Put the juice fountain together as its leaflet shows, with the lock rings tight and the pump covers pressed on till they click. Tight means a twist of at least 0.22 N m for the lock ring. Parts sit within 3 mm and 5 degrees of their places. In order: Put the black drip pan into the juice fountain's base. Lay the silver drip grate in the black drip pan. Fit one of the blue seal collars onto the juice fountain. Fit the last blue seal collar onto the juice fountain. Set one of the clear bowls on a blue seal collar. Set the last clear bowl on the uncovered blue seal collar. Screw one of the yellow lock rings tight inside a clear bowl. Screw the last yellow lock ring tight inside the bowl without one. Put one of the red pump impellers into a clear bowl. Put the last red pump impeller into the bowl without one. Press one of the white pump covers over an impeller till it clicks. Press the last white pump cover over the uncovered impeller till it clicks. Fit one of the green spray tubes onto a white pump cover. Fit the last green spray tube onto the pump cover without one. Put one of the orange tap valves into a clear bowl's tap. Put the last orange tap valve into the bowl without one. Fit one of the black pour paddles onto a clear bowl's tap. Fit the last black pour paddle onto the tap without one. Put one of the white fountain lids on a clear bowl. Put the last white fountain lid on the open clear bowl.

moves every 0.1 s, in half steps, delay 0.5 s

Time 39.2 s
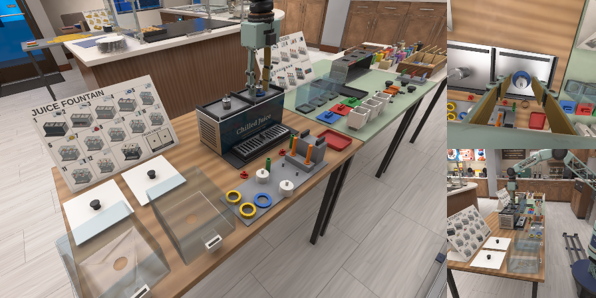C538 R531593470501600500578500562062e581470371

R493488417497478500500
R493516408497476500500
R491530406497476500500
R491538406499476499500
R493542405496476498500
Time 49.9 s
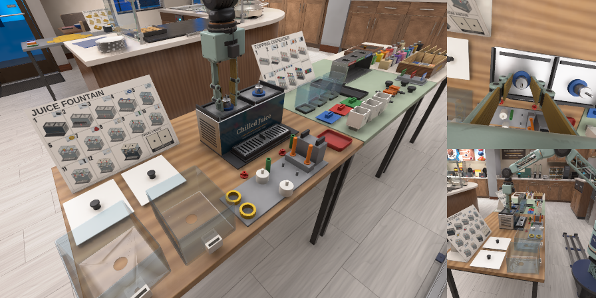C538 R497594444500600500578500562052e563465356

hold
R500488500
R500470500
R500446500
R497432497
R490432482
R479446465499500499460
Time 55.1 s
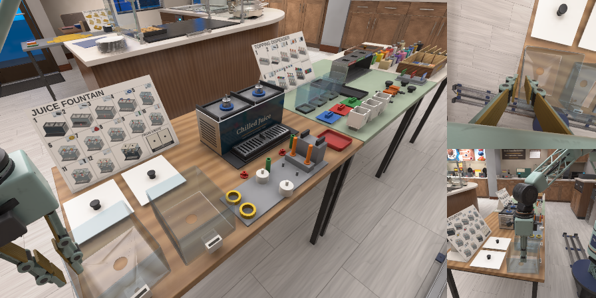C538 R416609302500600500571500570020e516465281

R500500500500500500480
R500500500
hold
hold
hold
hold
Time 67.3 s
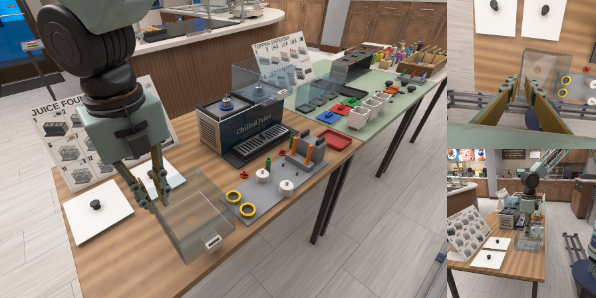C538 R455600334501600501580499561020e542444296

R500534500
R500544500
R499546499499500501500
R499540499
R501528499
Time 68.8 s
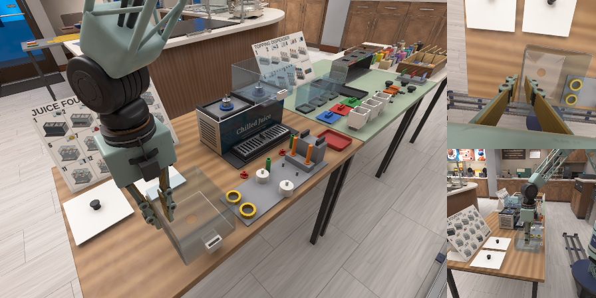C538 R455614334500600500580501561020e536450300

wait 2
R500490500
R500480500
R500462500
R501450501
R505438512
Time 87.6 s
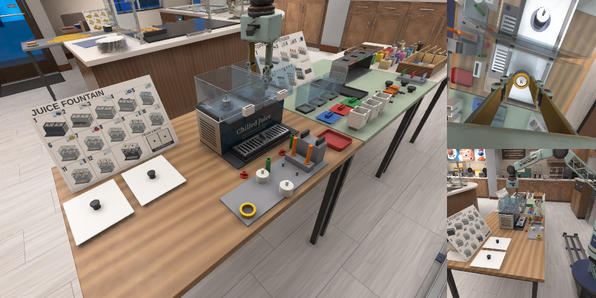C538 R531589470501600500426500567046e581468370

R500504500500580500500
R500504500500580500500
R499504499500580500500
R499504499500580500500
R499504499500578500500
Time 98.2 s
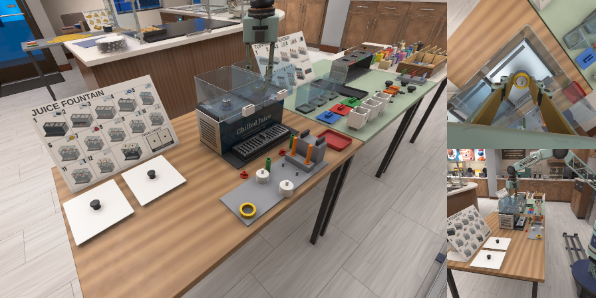C538 R531590470500600500596500473045e581468370

R499500499500580500500
R499500499500578500500
R499500499500578500500
R499500499501580501500
R499500499501580501500
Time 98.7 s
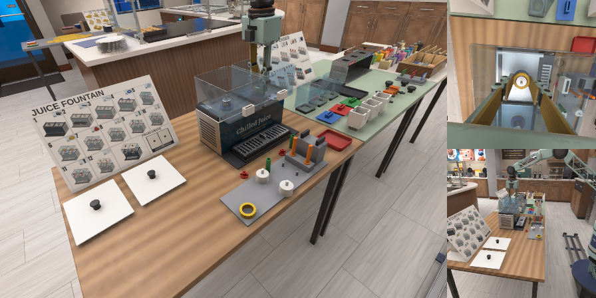C538 R531590470500600500550500413045e581468370

R499500499500580500500
R499500499500580500500
R499500499500570500512
R499500499500538500500
R499500499500510500500
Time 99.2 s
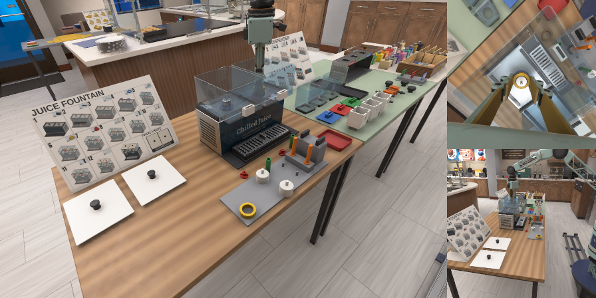C538 R531590470500600500475500403045e581468370

hold
hold
hold
R501500501500490500500
R500500500500458500500
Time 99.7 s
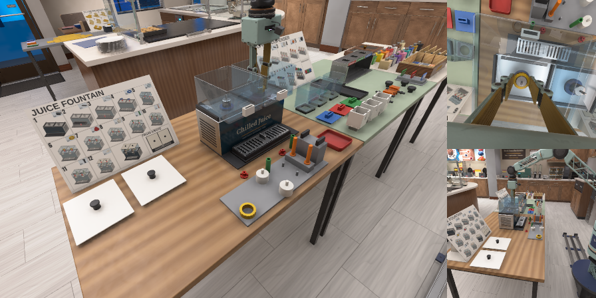C538 R531590470500600500422500437046e581468370

R500500500500430500500
R500500500500420500500
R500500500500420500500
R500500500500420500500
R500500500500420500500
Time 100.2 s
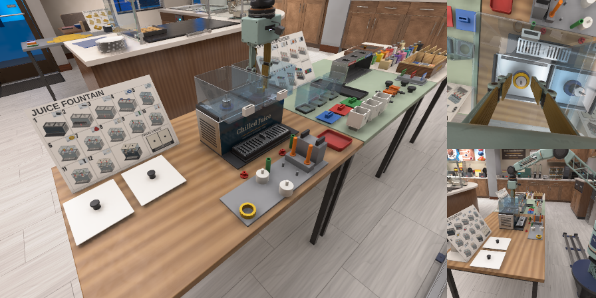C538 R531590470500600500427500431057e581468370

R500500500500422500500
R500500500500422500500
R500500500500420500500
R500500500500420500500
R500500500500422500500
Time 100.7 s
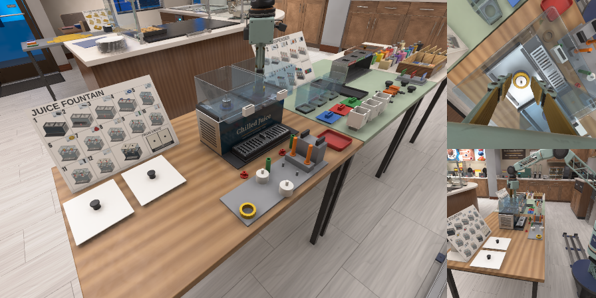C538 R531590470500600500496500400057e582468370

R500500500500422500500
R500500500500420500500
R500500500500420500500
R500500500500420500500
R500500500500422500500
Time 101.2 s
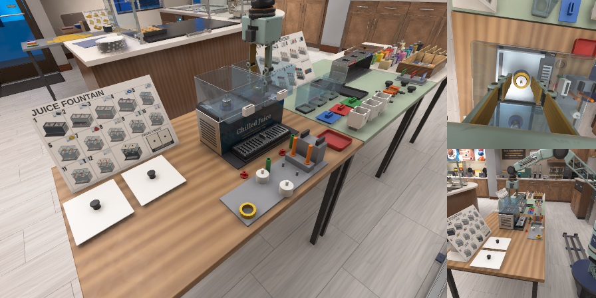C538 R531590470499600500566500425057e582468370

R500500500501422499500
R500500500501420499500
R500500500499420499500
R500500500499420499500
R500500500500420500500
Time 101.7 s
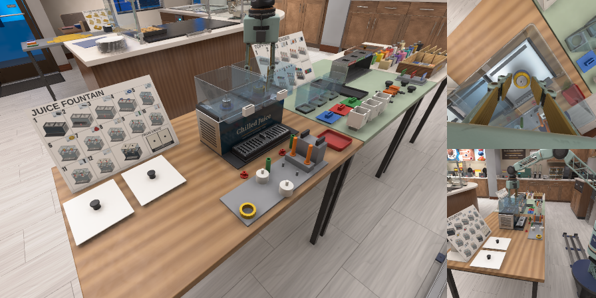C538 R531590470499600500600501493057e582468370

R500498500500420500500
R500500500500422500500
R500502500500422500500
R500500500500420500500
R500500500500420500500
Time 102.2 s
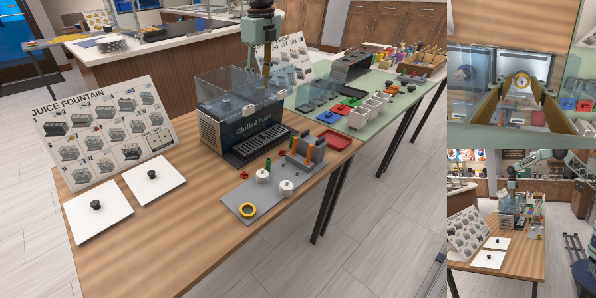C538 R531590470501600500576500565057e581469370

R500500500500422500500
R500498500500422500500
R500500500500420500500
R500500500500420500500
R500500500500422500500
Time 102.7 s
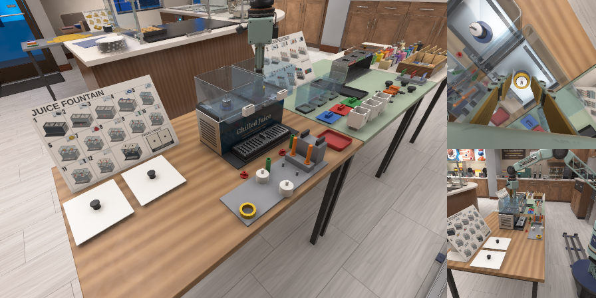C538 R531590470501600500508500600057e581468370

R500500500500422500500
R500500500500420500500
R500500500500420500500
R500500500500422500500
R500500500500422500500
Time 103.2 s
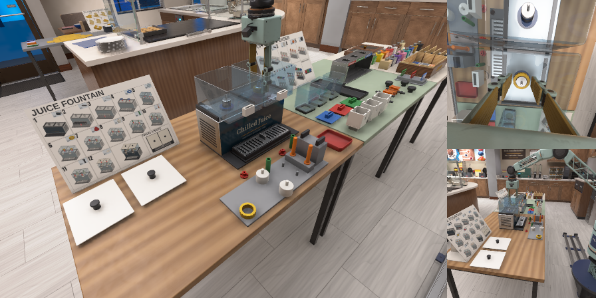C538 R531590470501600500436500577057e581468370

R500500500500422500500
R500500500500436500500
R500500500500468500500
hold
hold
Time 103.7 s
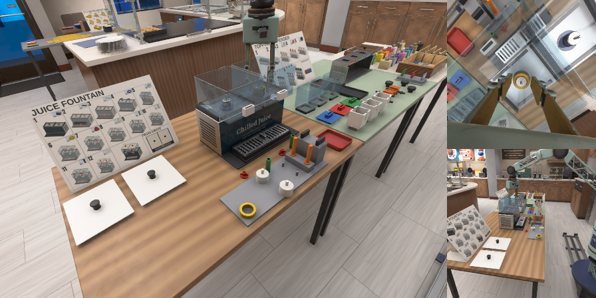C538 R531590470500600500401500511057e581468370

R500500500500500500478
hold
hold
hold
hold
hold
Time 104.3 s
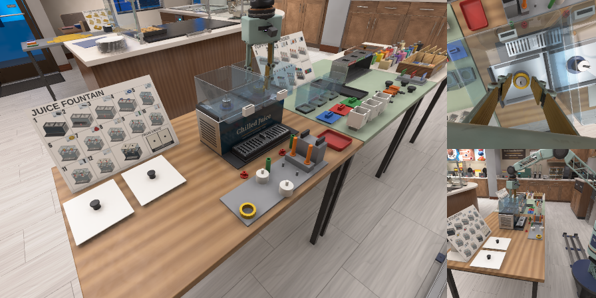C538 R531590470500600500404500474057e581468370

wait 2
R500500500500534500500
R500500500500568500500
R500500500500578500500
R500500500500576500500
R500500500500576500500
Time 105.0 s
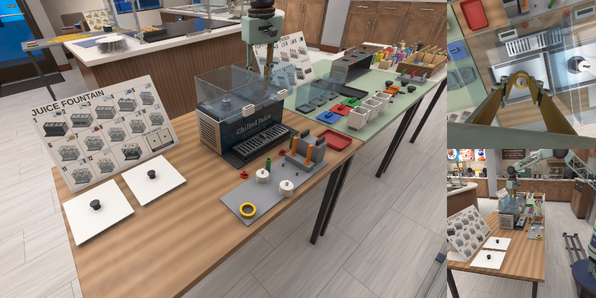C538 R531590470500600500404500473045e581468370

R500500500500578500500
R500500500500578500500
R500500500500576500500
R500500500500578500500
R500500500500578500500
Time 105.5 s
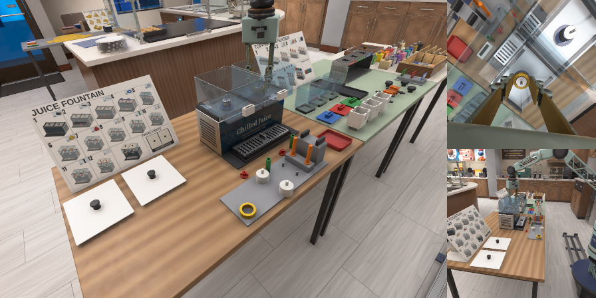C538 R531590470500600500406500535045e581468370

R500500500500578500500
R501500499500578500500
R501500499500580500500
R501500499500580500500
R501500499500580500500
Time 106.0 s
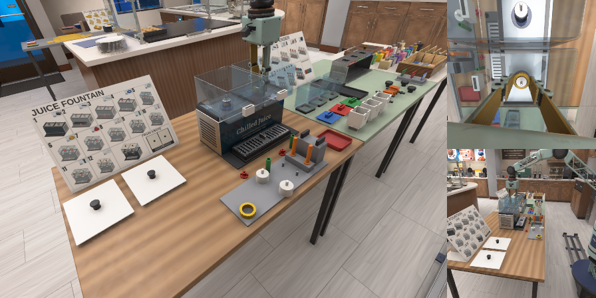C538 R531590470500600500450500586045e581468370

R501500499500580500500
R500500497500580500500
R500500497500580500500
R500500497500580500500
R500500497499580499500
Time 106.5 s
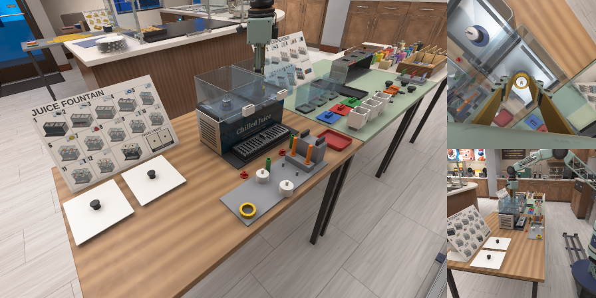C538 R531590470500600500532500595045e581468370

R500500497499582499500
R500500497500582500500
R500500497500580500500
R500500497499578499500
R499500499497580500500
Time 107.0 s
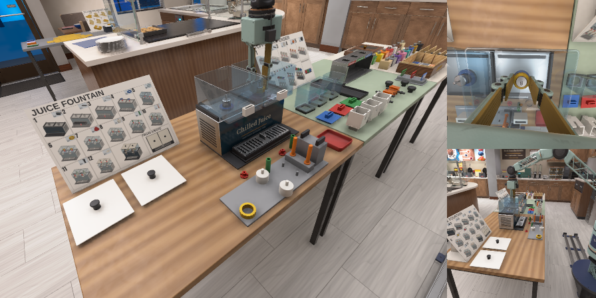C538 R531590470500600500585500552045e582468370

R499500499500580500500
R499500499500580500500
R499500499500580500500
R499500499499580501500
R499500499499580501500
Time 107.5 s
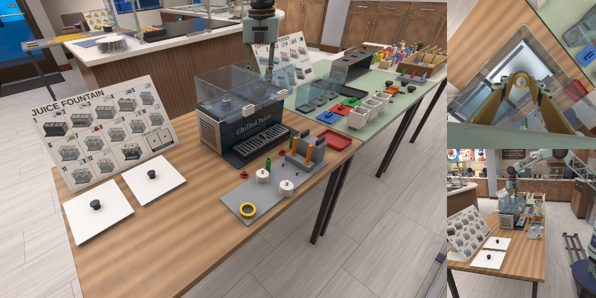C538 R531590470500600500595500469045e581468370

R499500499500580500500
R499500499500578500500
R499500499500576500500
R499500499500578503500
R499500499500578503500
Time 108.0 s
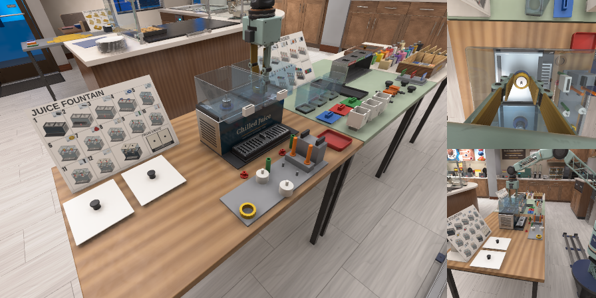C538 R531590470500600500545500411045e581468370

R499500499500576500500
R499500499499576499500
R499500499500574500512
R499500499501550501500
R499500499500520500500
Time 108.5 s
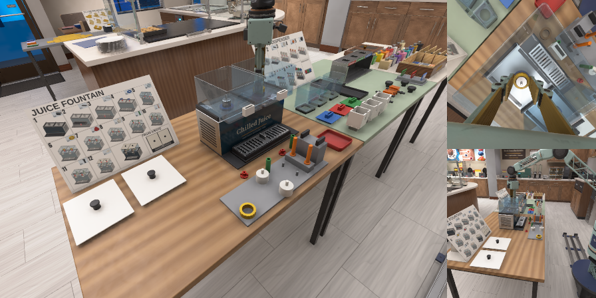C538 R531591470499600500471500404045e582468370

hold
R499500501500498500500
hold
R500500500500496500500
R500500500500472500500
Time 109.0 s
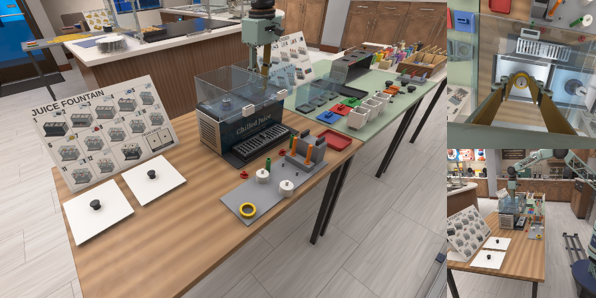C538 R531591470500600500422500437049e582468370

R500500500500440500500
R500500500500422500500
R500500500500418500500
R500500500500420500500
R500500500500420500500
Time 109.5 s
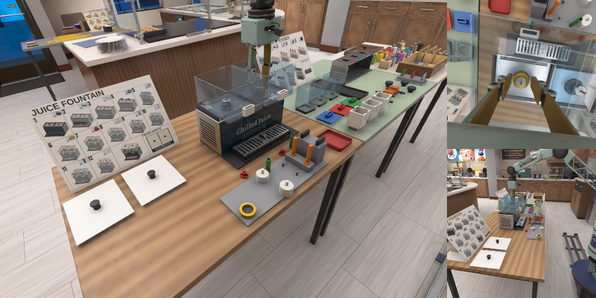C538 R531591470500600500423500437057e581468370

R500500500500420500500
R500500500500420500500
R500500500500420500500
R500500500500420500500
R501500501500422500500
